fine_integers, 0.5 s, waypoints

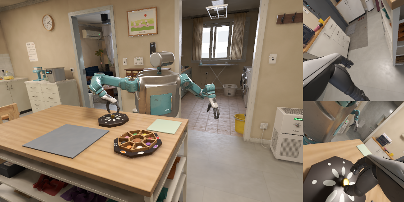R 257 -417 925, 0 0 -100, 43 90 0, 43, tips 15 18 124, 24 76 125, 6 76 126. L 332 387 815, -19 0 -98, -98 0 19, 96, tips 15 12 123, 21 -106 124, 4 -106 125. Base. Camera 1460 -458 1337, -92 26 -28, 28 96 -4
25661,-41711,92513,-6888,-30641,54,4316,1497,1762,12410,2373,7594,12534,607,7562,12559,33245,38705,81518,21197,-21201,-2008,9600,1516,1196,12310,2121,-10565,12425,412,-10618,12530,0,0,0

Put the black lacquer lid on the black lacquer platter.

25365,-42403,89685,-6899,-30632,60,2542,1506,2469,12414,2373,6561,12535,604,6382,12562,33247,38701,81518,21197,-21202,-2011,9600,1514,1196,12310,2121,-10565,12425,412,-10618,12530,-3,-8,1
